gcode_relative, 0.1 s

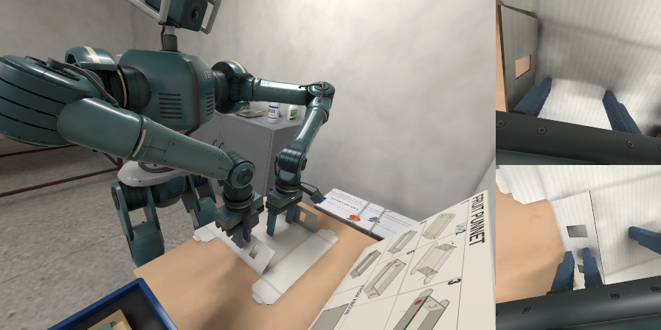R 405 -37 872, 1 20 -98, 3 98 20, 14. L 412 116 844, 0 0 -100, -3 -100 0, 78. Base. Camera 696 -374 1274, -61 68 -41, 72 69 9

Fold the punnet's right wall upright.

T1 G91 G1 X0.3 Y-5.9 Z7.7 A-1.4 B0.0 C0.0 S14.4
